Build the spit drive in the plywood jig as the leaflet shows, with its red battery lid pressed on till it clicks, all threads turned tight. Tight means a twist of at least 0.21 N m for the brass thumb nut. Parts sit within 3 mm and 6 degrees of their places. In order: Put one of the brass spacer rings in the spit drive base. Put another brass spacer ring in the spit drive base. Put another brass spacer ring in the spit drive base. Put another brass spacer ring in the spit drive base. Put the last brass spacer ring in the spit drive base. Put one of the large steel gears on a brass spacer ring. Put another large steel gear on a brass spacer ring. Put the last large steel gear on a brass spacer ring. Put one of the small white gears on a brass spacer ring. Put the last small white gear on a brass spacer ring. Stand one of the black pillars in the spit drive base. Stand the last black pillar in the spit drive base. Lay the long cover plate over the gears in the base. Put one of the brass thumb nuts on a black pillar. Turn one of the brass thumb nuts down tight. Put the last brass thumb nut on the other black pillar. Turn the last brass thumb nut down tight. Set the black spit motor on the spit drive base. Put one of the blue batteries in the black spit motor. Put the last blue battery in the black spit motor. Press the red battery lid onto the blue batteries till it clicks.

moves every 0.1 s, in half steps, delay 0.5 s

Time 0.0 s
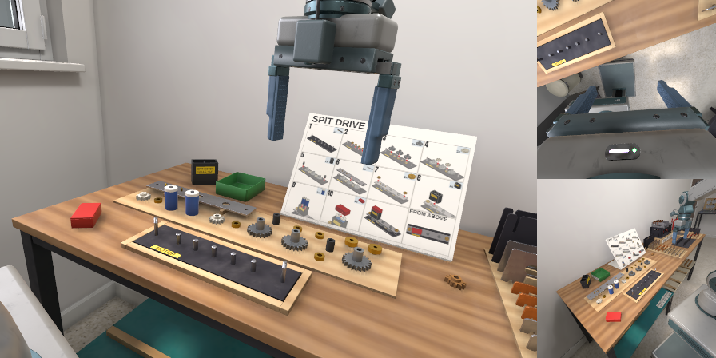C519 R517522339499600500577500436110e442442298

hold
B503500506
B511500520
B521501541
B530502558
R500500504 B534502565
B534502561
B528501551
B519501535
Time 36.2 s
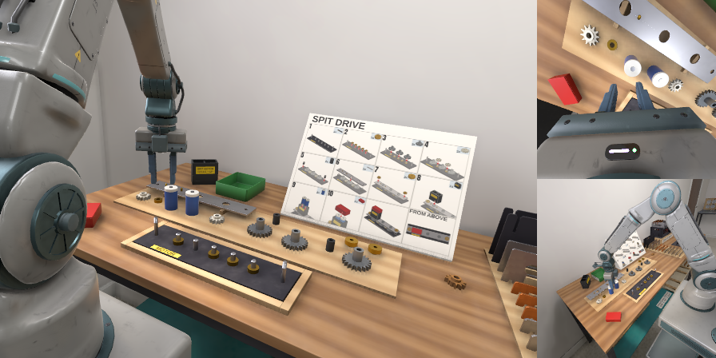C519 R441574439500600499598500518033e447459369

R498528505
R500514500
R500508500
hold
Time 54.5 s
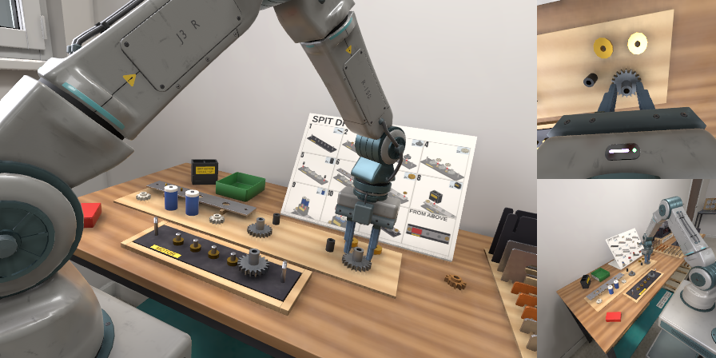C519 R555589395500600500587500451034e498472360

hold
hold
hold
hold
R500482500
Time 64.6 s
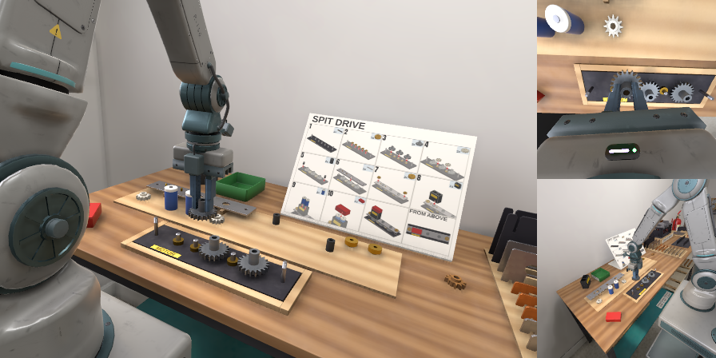C519 R470575404501600501595500468019e454449348

hold
hold
R500500500
hold
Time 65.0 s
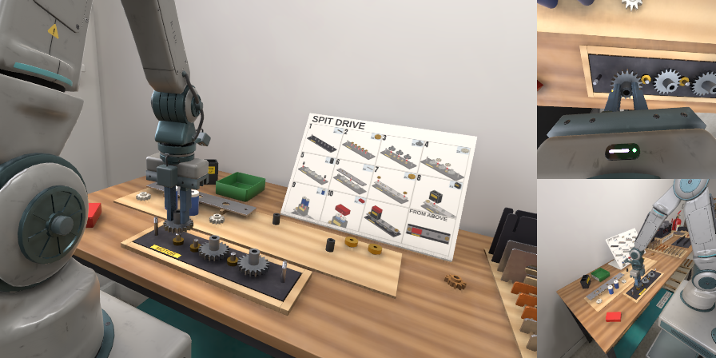C519 R461580399500600500595500470019e452449350

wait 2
R500500500
R500504500
R500508500
R499510498
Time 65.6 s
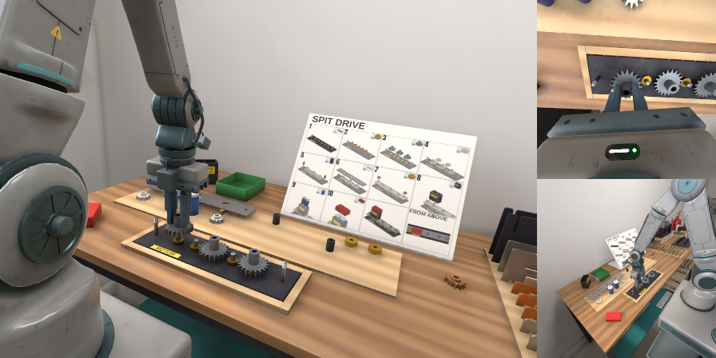C519 R462581399500600500595500470019e452449351

R499510498
R500510500
R500510500
R500510500
R500510500
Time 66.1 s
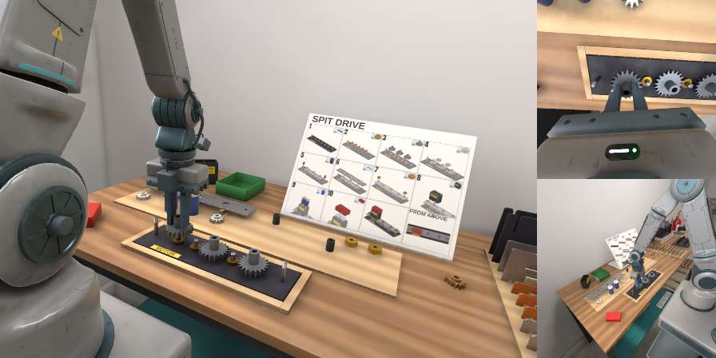C519 R462582399500600500595500470019e452450352

R500510500
R500508500
hold
hold
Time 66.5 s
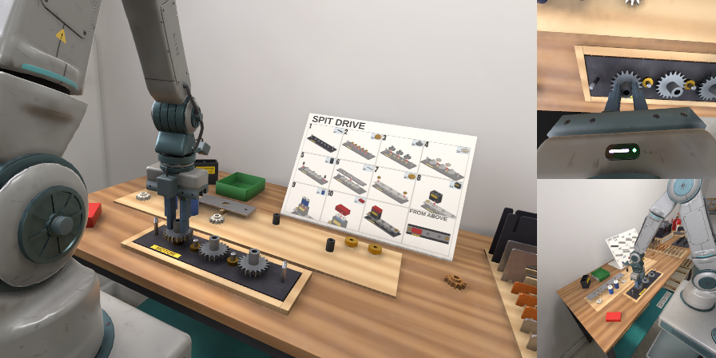C519 R461584399500600500595500470019e452451354

hold
R500500500500498500510
R500500500500498500509
R500500500500500500500
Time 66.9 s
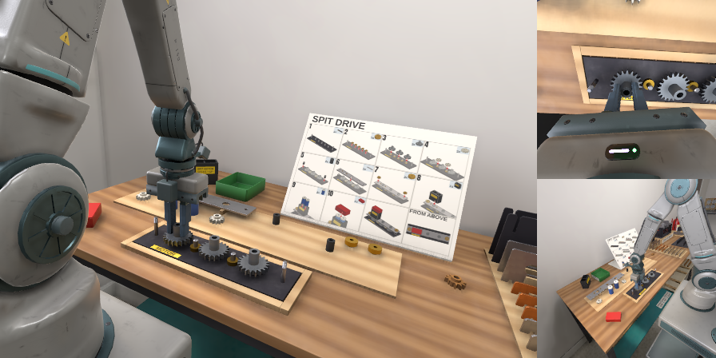C519 R461587399500600500595500470019e453452356

hold
hold
hold
hold
hold
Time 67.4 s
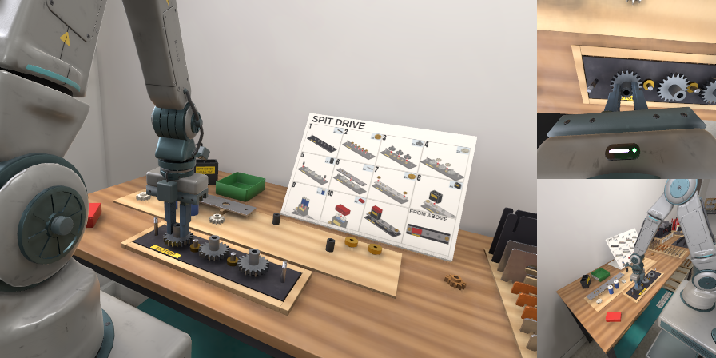C519 R461587399500600500596500470019e453452356

R500484500
R498466501
R494436510
R484418523
R470418548
R453436569
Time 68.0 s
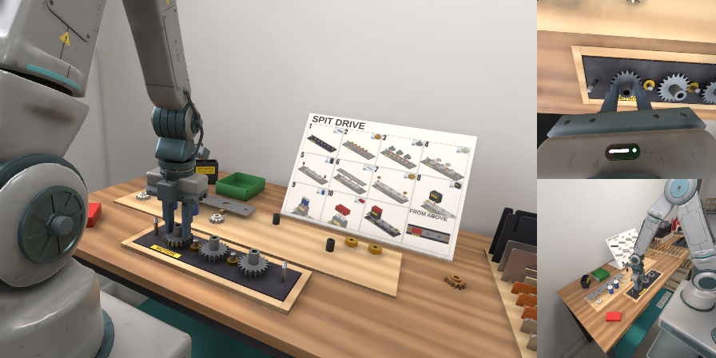C519 R461587399500600500595500470028e453452356

R443464585
R436484593500500500503
R435496595
R435500595500500500504
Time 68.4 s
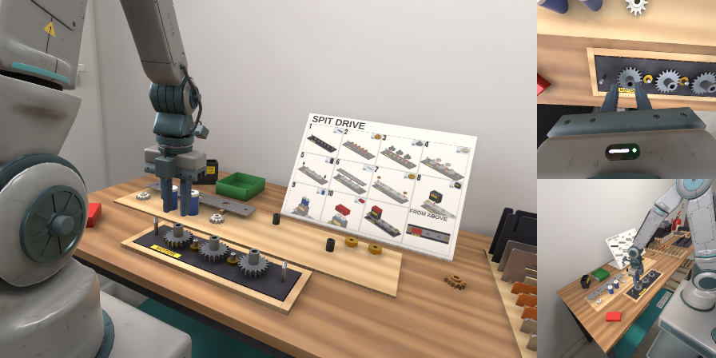C519 R459574402500600500595500470028e451448347

R435500595
R435500595
R436502597
R437510595
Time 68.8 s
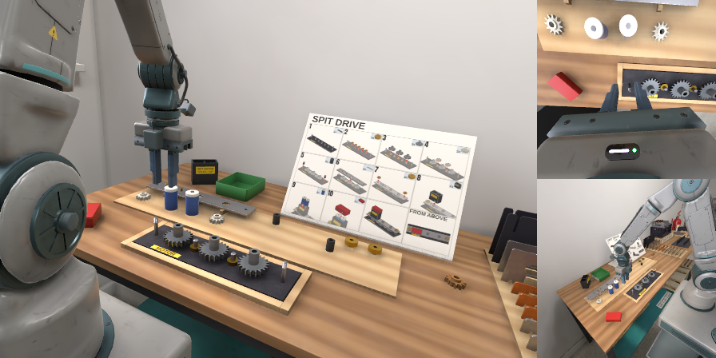C519 R448567419500600500595500470031e447449351

R439532587
R449554573
R468568549
R484568527
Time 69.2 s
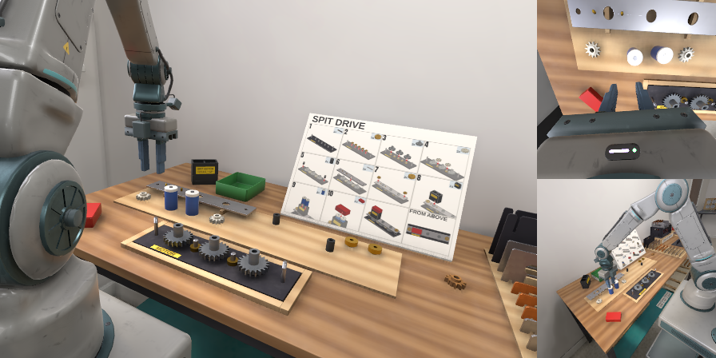C519 R435567438501600499595499470032e443456365

R497552508503500501500
R501534502
R502516499
R500508500
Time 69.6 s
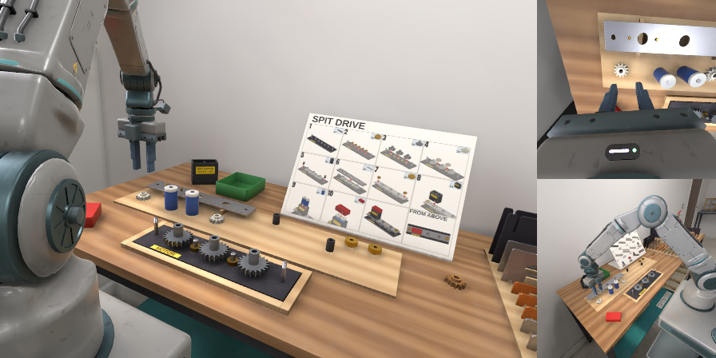C519 R424572453501600499595499470032e437468379

R500502500
hold
hold
hold
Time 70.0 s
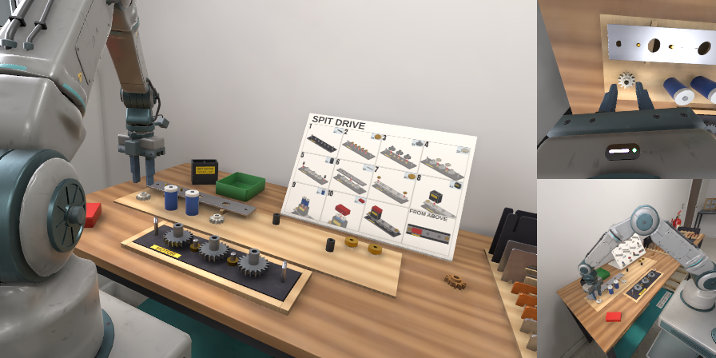C519 R422584456500600500595500470032e436474385

R498512496
R499526494
R500534496
R499530498
R500520500
hold
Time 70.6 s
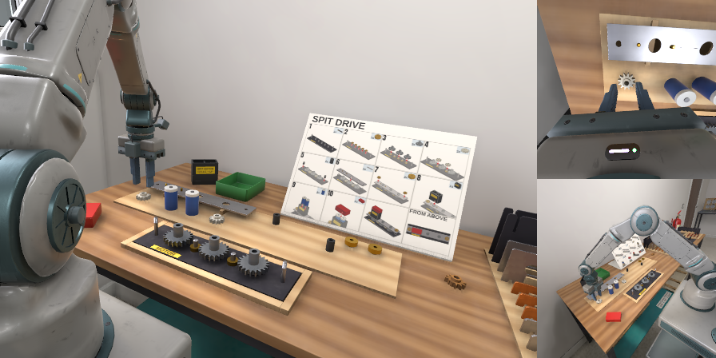C519 R422584456500600500595500470032e436474385

hold
R499498498500500500477
R499500498
hold
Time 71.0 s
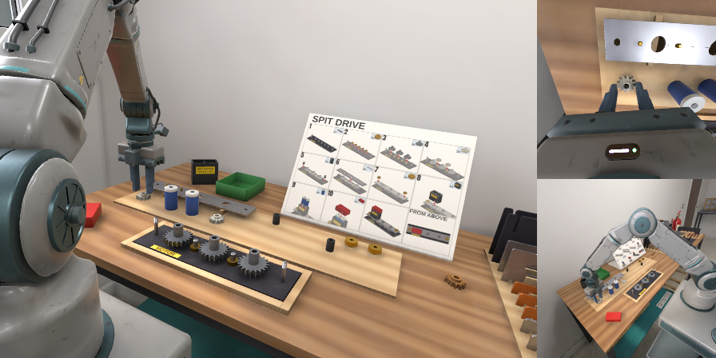C519 R422590456500600500595500470032e435476387

hold
hold
hold
R502484499
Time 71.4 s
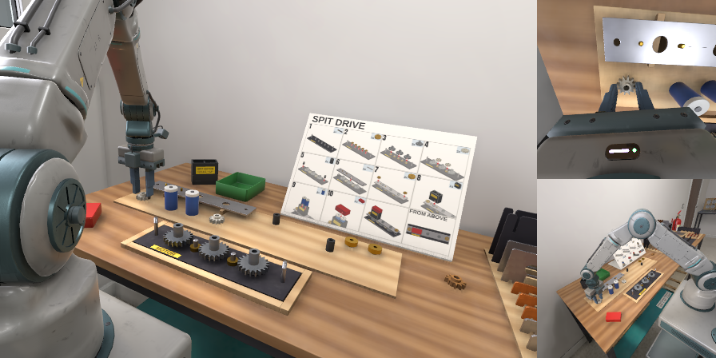C519 R422591456500600500595500470024e435477388

R503464496
R512434488
R524418471
R544424448500504500500
R560446425
